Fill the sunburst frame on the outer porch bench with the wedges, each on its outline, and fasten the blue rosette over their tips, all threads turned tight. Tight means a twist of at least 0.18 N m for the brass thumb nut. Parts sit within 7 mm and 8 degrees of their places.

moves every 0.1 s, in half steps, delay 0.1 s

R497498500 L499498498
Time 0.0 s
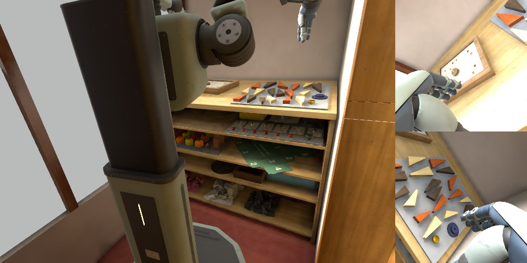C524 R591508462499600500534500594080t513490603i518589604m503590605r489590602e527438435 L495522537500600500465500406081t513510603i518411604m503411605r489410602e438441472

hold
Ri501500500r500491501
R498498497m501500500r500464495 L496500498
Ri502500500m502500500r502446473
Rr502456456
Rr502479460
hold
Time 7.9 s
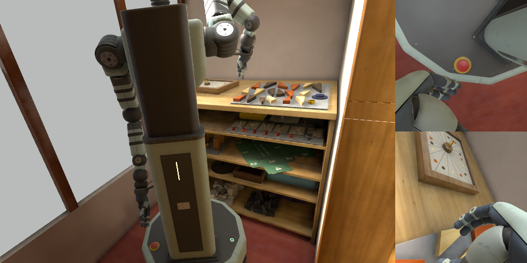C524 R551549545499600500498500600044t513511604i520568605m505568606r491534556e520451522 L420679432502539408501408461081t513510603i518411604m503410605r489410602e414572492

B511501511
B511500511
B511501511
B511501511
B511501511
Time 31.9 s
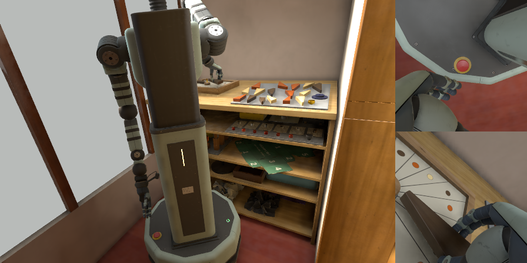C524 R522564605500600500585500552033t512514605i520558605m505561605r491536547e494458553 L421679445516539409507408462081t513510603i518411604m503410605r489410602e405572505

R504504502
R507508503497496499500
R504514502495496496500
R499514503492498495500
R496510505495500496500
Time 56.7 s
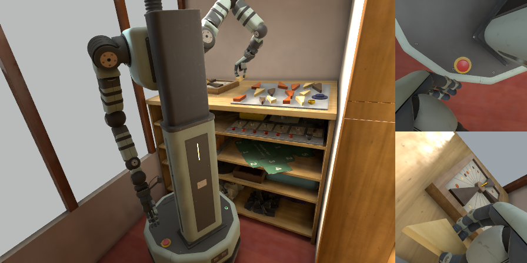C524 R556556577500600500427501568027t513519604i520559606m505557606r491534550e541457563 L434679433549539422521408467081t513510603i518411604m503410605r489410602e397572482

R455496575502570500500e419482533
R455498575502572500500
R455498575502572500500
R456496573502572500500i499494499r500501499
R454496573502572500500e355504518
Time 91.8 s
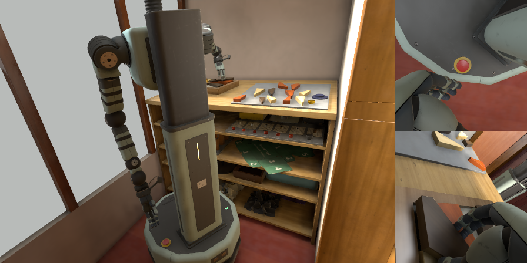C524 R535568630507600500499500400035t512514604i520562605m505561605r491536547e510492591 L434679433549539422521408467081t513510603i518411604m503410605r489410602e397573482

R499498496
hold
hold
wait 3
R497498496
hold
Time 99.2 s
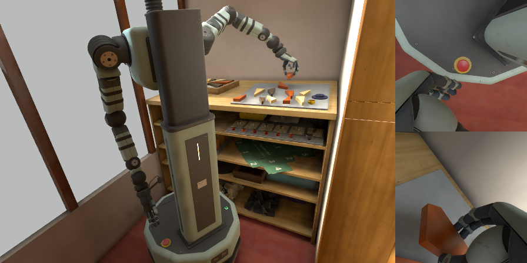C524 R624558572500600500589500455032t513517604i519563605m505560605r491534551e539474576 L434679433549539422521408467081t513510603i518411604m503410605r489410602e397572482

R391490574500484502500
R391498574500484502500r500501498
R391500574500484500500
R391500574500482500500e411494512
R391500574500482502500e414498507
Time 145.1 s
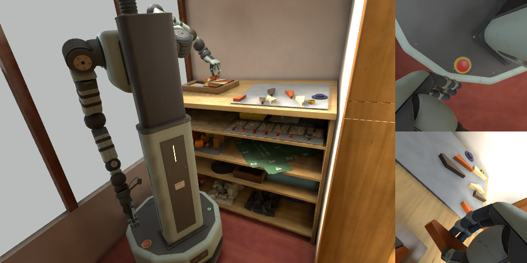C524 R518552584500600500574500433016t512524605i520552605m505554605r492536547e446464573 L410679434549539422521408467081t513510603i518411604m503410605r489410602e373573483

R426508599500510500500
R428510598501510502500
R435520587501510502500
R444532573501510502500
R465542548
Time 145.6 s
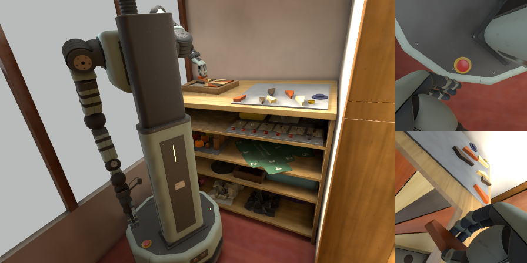C524 R499555610500600500568500427016t512524605i520552605m505554605r492536547e451466577 L410679434549539422521408467081t513510603i518411604m503410605r489410602e373573483

R485544523
R494528505
hold
hold
hold
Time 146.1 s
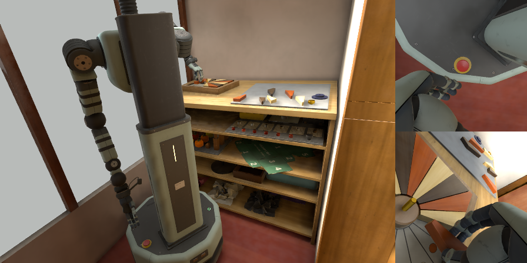C524 R494564617500600500566500425016t512524605i520552605m505554605r492536547e454472582 L410679434549539422521408467081t513510603i518411604m503410605r489410602e373573483

R506502500498498501500
R508508504497496503500
R508514504494496508500
R505514503492498509500
R505510503
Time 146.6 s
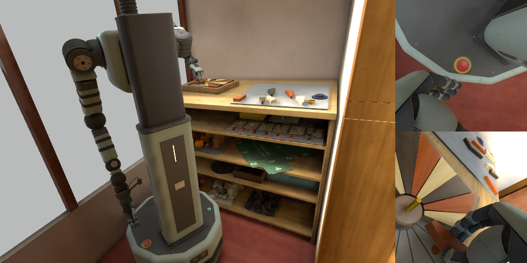C524 R495565618497600497568500426016t512524605i520552605m505554605r492536547e456474584 L410679434549539422521408467081t513510603i518411604m503410605r489410602e373573483

R508504504
R508500504
R504500502
R502504499503500497500
R500508497506500495500
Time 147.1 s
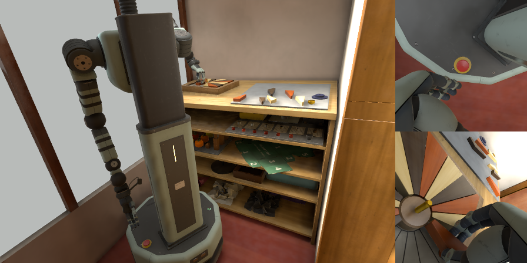C524 R496567619495600495568500427016t512524605i520552605m505554605r492536547e459476586 L410679434549539422521408467081t513510603i518411604m503410605r489410602e373573483

R497510497508500494500
R496512495506500492500t502512497
R499508496505500493500
hold
hold
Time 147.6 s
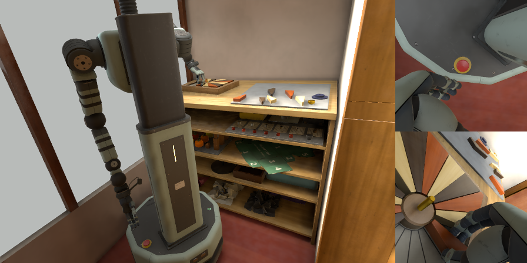C524 R496570619500600500568500427017t513524605i520552605m505554605r492536547e455478585 L410679434549539422521408467081t513510603i518411604m503410605r489410602e373573483

hold
Rt501506499i499497499m500497499
R499498498t500501500i500499500m500499500
Rt500499500i500501500m500501500
hold
Rt500500499i500501500m500501500
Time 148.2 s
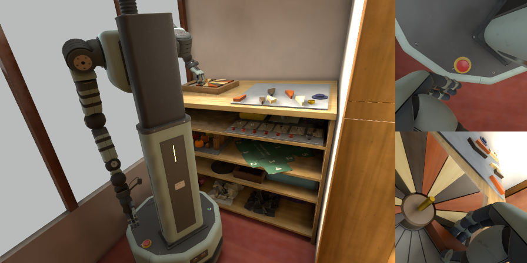C524 R496570619501600500568500427018t513522605i520552606m505555606r492536547e455478585 L410679434549539422521408467081t513510603i518411604m503410605r489410602e373573483

Rt500499500i500502500m500502500
Rt500495500i500505500m500505500
Rt500493500i500508500m500507500r500499504
Rt500496500m500505500
Rr500500505
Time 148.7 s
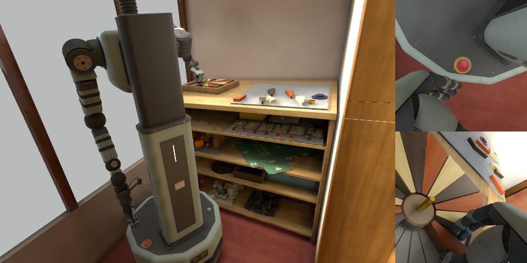C524 R496570619501600500568500427028t512518605i520558605m505560606r492535548e455478585 L410679434549539422521408467081t513510603i518411604m503410605r489410602e373573483

Rr500499505
hold
R500484497
R502458496r500500501
R518438484500496500500
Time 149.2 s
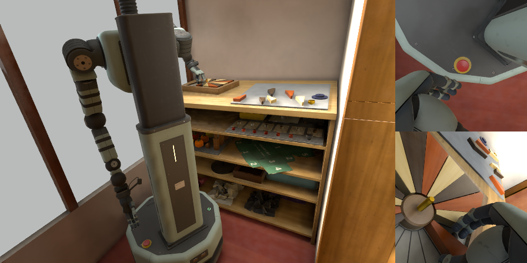C524 R496569619501600500568500427033t512516605i520562606m505562606r492534555e455477585 L410679434549539422521408467081t513510603i518411604m503410605r489410602e373573483

R544430465500490500500e481462474
R573442446500486500500e478474477
R593462434500484500500e484490487
R605482426500482500500
R610494425499480498500
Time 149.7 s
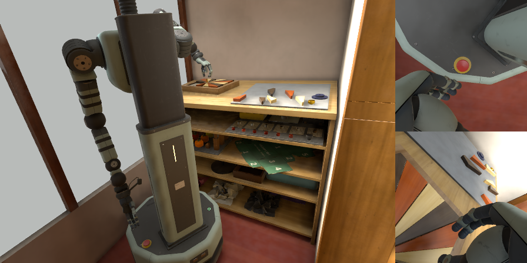C524 R507556611500600501573500432033t512516605i520562606m505562606r492534555e451469579 L410679433549539422521408467081t513510603i518411604m503410605r489410602e373573483

R610498423499480498500
R610496423499480498500
R609496421499480498500e548516525
R607496422500480500500e562518526
R609498424500480500500
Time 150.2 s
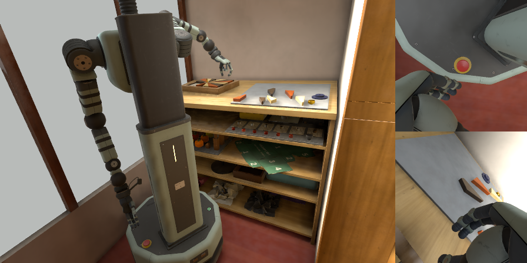C524 R539555590500600500585500447033t512516605i520562606m505562606r492534555e458472583 L410679434549539422521408467081t513510603i518411604m503410605r489410602e373572483

R609498424499480498500
R607496422499480498500
R607496422500480500500
R607498422500480500500e617512496
R607500422499482498500
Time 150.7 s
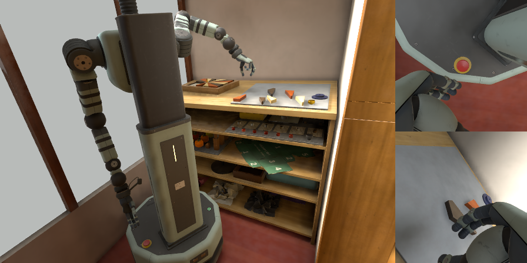C524 R568555571499600500593501463033t512516605i520562606m505562606r492534555e483473587 L410679434549539422521408467081t513510603i518411604m503410605r489410602e373573483

R601510428499482498500
R589528435500484500500
R565542450500488500500
R536550472502494499500
R512540490
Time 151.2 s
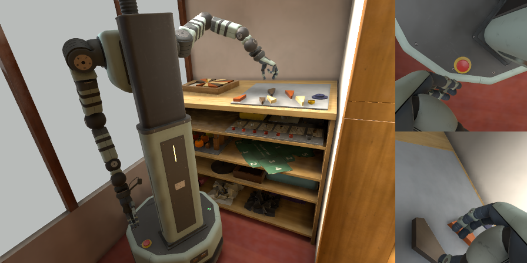C524 R593561554499600500597501478033t512516605i520562606m505562606r492534555e512480581 L411679434549539422521408467081t513510603i518411604m503410605r489410602e373572483

R500520497
hold
hold
hold
R500524497500506500500t500498500i500503500m500503500
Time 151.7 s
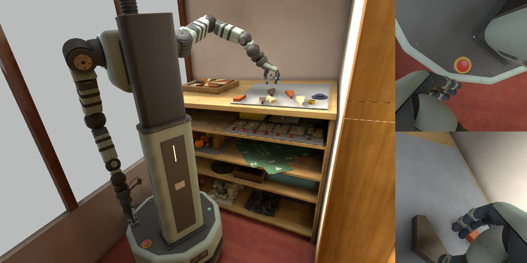C524 R594566553500600500598500479033t512516605i520562606m505562606r492534555e516482580 L410679434549539422521408467081t513510603i518411604m503410605r489410602e373572483

R499548498500512500500t500497500i499504500
R500554500500510500500t500497500m500503500
R500542497i500502500
R500522497
R497506497
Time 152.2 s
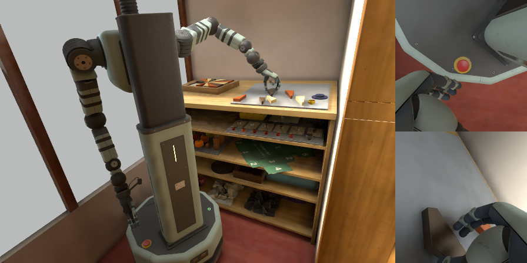C524 R594576553500600500596500473039t512514605i520565606m505566606r492534555e519486579 L410679434549539422521408467081t513510603i518411604m503410605r489410602e373572483

hold
hold
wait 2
Rt500504500i500496500m500496500
Rt500506500i500494500m500494500
hold
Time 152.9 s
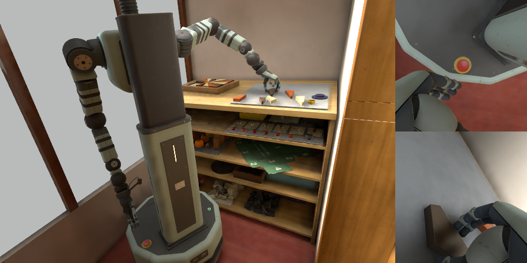C524 R594577553500600500596500473038t512514605i520565606m505565606r492534555e519487579 L410679434549539422521408467081t513510603i518411604m503410605r489410602e373572483

Rt500505500i500494500m500494500
Rt501500500i500499500m500494500
Rm500494500
Rt501505499i499497499m500499499
Rt500512498i499494499m500498498r500500499
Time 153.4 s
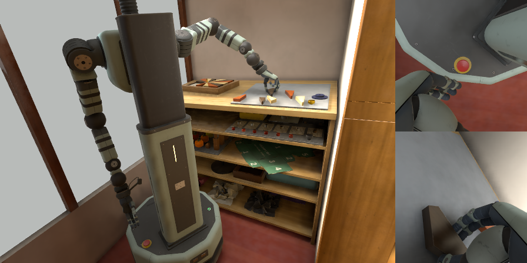C524 R594577553500600500596500473030t513516605i520561606m505557606r492534555e519487579 L410679434549539422521408467081t513510603i518411604m503410605r489410602e373572483

Rt500516497i499493499m500497498r500500497
Rt500514497m500495498
R499486498t501513497i499492498
R499462498r500500498
R493434504500496500500r500500498
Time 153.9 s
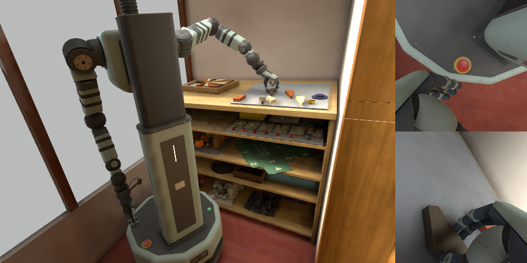C524 R594576553500600500596500473027t512519605i520560606m506558605r492534552e518486580 L410679434549539422521408467081t513510603i518411604m503410605r489410602e373572483

R479412512500490500500
R454412529500480500500r500500498
R427430546500466500500
R407458560498456501500
R398480568498452501500r500501498
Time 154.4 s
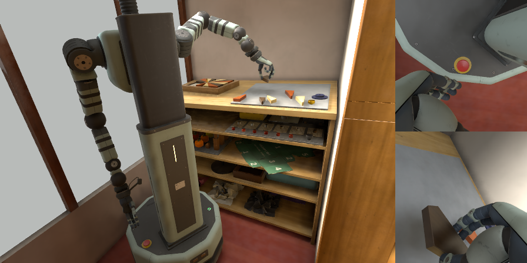C524 R585557559500600500599500487027t512519605i520560605m506558605r492534550e505476583 L410679434549539422521408467081t513510603i518411604m503410605r489410602e373572483

R396494569500450500500
R395500568501450502500
R395500568500450503500
R395500571498450501500t502513497r500501499e418486496
R396500569500450500500e418490493
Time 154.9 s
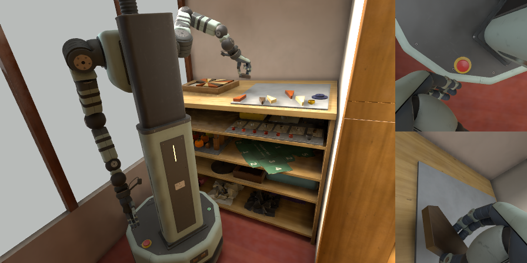C524 R558555577500600500595500532027t512519605i520560605m506558605r492535548e482469585 L410679434549539422521408467081t513510603i518411604m503410605r489410602e373572483

R395500568501450502500e424490488
R395500568501450502500e430488483
R396498569500450500500e431490480
R396498569500450500500e434492477
R395500571500450503500e437496478
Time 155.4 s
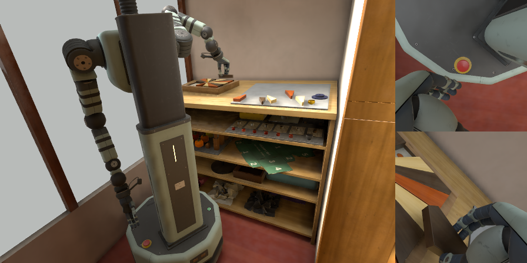C524 R530555596501600500570500571027t512519604i520560605m506558605r492536547e462466582 L410679434549539422521408467081t513510603i518411604m503410605r489410602e373572483

R393500569500450503500
R396500569500450500500
R396498569501450502500
R396500569501450502500
R401506566501452502500e467516492
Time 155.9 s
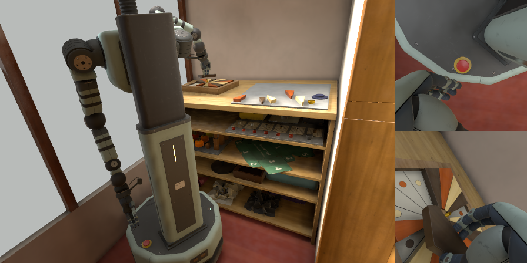C524 R502555615500600500531500595027t512519604i520560605m506558605r492536547e448466576 L410679434549539422521408467081t513510603i518411604m503410605r489410602e373573483

R409520559500456500500
R431532545500468500500
R461542525501482502500
R485536507501492502500
R497518500
